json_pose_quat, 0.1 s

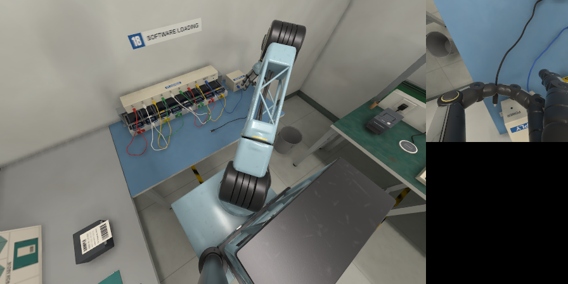R 596 -647 901, -3 9 -100, 43 90 7, 0, tips 0 -12 158, 30 95 176, 0 7 161, -30 95 176. Base. Camera -4 163 1631, 44 -31 -85, -57 -82 0
{"arm": {"position": [0.596, -0.647, 0.901], "rotation": [0.025, -0.221, -0.974, -0.042], "gripper": 0.000, "thumb": [0.000, -0.012, 0.158], "index": [0.030, 0.095, 0.176], "middle": [0.000, 0.007, 0.161], "ring": [-0.030, 0.095, 0.176]}, "base": [0.000, 0.000, 0.000]}

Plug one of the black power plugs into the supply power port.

{"arm": {"position": [0.606, -0.643, 0.887], "rotation": [0.047, -0.082, -0.995, -0.040], "thumb": [0.000, 0.002, 0.149], "index": [0.030, 0.094, 0.176], "middle": [0.000, -0.017, 0.144], "ring": [-0.030, 0.094, 0.176]}}
